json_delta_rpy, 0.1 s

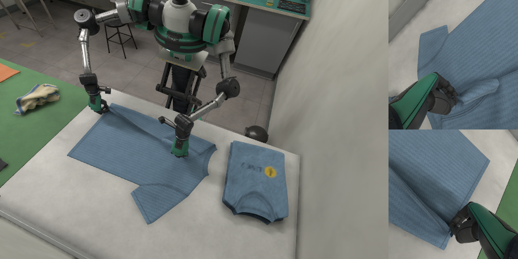R 447 -264 35, -54 -1 -84, 84 -1 -54, 0, tips 12 51 119, 18 54 125, 3 57 125, -12 51 122, -28 53 109. L 526 236 59, -48 0 -88, -88 0 48, 0, tips 13 -45 122, 18 -57 126, 3 -56 125, -12 -51 122, -28 -53 110. Base. Camera 943 418 856, -56 -16 -81, -37 92 7

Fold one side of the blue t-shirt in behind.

{"right": {"position": {"x": 0.5, "y": 0.0, "z": -0.1}}, "left": {"position": {"x": -2.4, "y": 0.1, "z": -3.5}, "rotation": {"roll": 0.0, "pitch": 0.2, "yaw": 0.0}}}
